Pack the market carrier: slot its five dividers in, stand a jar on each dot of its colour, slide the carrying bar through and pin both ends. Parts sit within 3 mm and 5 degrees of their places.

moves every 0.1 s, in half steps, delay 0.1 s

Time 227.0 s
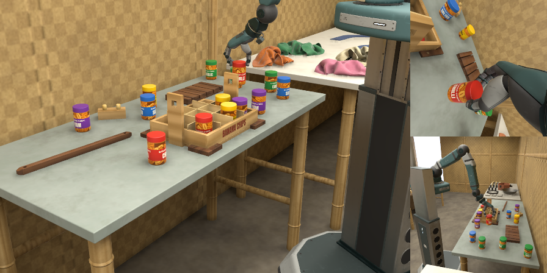C522 R528596686510594533404500528048t515515624i521578626m504577625e571461644

R433476408500476500500
R433474408499476502500t501512498i500491499
R433474408500476500500i500492499
R434476409498476499500t501511498
R437486412498478499500t501510499
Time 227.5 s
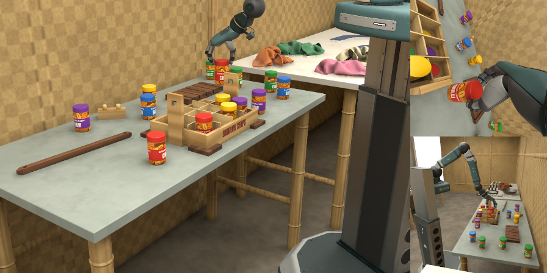C522 R511589662503594535400501506047t515516624i522578626m505578625e565456630

R448514428499482502500i499493499
R462540447499488502500
R478552471
R490546487500498500500
R498526495
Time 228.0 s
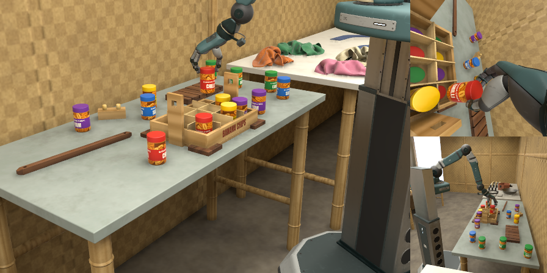C522 R500596649499594534400501495047t515515624i521578626m505577625e558464625

R501508498
R501500498
R501500498500500500500
hold
hold
R500518500
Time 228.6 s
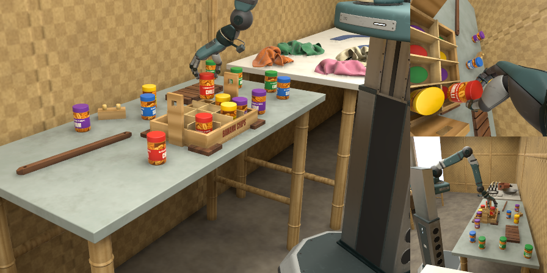C522 R500599648498594534400501494047t515515624i521578626m505577625e557465625

R500538500
R500550500
R500552500
R501548498
R500540500
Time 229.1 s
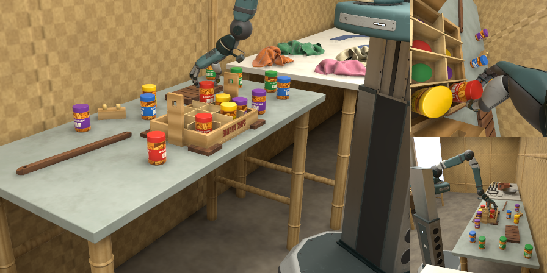C522 R500608648499594534400501494047t515515624i521578626m505577625e553473627

R500532500
R500524500
R501512498
hold
Rt501512498m499497499
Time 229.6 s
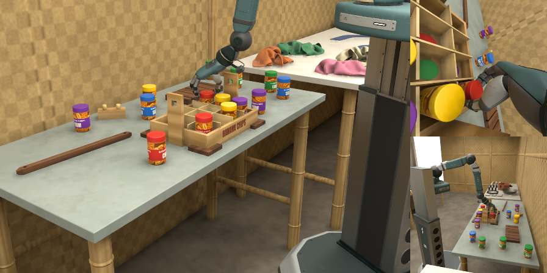C522 R500616648498594534400500494047t515515624i521578625m505577625e551480628

hold
R500502500t501509499i500494499m500498499
Rt500503500i500498500m501499500
Rt500498500i500501500m501501500
Rt500496500i500503500m500503500
Rt500495500i500505500m500505500
